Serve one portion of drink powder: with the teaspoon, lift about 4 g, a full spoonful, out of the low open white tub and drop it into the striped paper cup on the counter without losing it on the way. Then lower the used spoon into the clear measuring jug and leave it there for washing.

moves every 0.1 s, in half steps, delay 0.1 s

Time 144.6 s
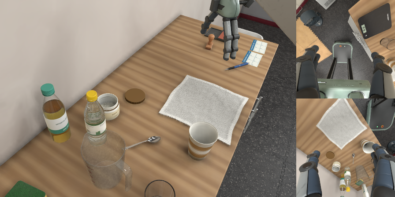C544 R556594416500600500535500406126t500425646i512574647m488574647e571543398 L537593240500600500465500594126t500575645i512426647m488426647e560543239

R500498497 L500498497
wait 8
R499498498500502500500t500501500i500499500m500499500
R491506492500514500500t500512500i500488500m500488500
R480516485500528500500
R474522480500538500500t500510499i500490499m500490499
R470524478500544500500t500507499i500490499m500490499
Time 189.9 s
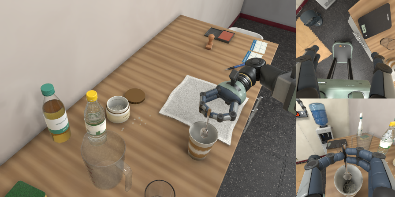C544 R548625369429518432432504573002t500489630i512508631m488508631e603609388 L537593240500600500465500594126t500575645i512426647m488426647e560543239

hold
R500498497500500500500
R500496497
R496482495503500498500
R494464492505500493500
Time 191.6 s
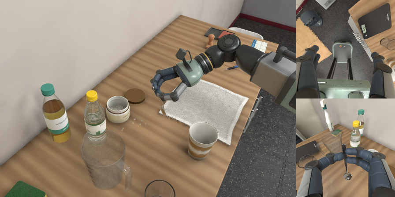C544 R509619384416548473472505596002t500489630i512508631m488508631e578591382 L537593240500600500465500594126t500575645i512426647m488426647e560543239

R404526559503542482500
R406526559503542482500
R409528562503540482500
R410530564502540483500
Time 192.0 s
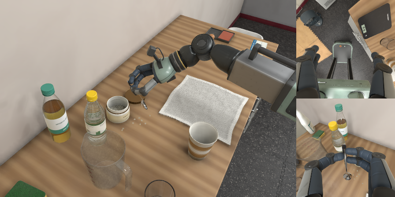C544 R491624396418557495497505600002t500489630i512508631m488508631e562590382 L537593240500600500465500594126t500575645i512426647m488426647e560543239

R414532566500540484500
R417532566499540483500
R425530563499536483500
R434526555499532486500
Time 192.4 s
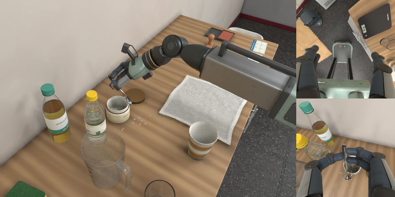C544 R476630408426566513521505598002t500489630i512508631m488508631e544590385 L537593240500600500465500594126t500575645i512426647m488426647e560543239

R451518541500524490500
R467510526499518493500
R484504512
hold
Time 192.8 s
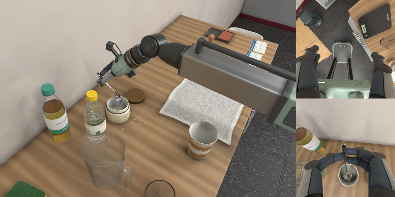C544 R467634416433570523535503594002t500489630i512508631m488508631e530591387 L537594240500600500465500594126t500575645i512426647m488426647e560543239

R500498500
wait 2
R503514498501500502500
R506530498502500503500
R506544498502498506500
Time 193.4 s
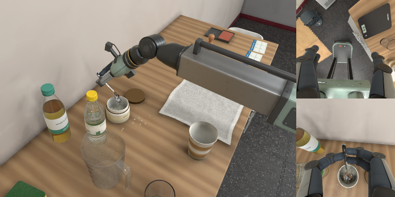C544 R467636416433570524536503593002t500489630i512508631m488508631e529592387 L537593240500600500465500594126t500575645i512426647m488426647e560543239

R506548498503498508500
R506546498
R506542498502500503500
R505534496
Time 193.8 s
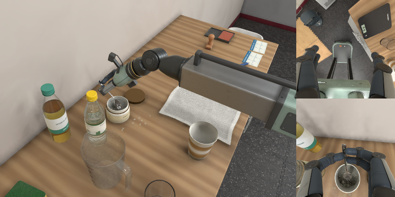C544 R468644416430567524535503594002t500489630i512508631m488508631e531601387 L537593240500600500465500594126t500575645i512426647m488426647e560543239

R503532498
R500526497498500494500
R502522499496500488500
R500518497495500484500
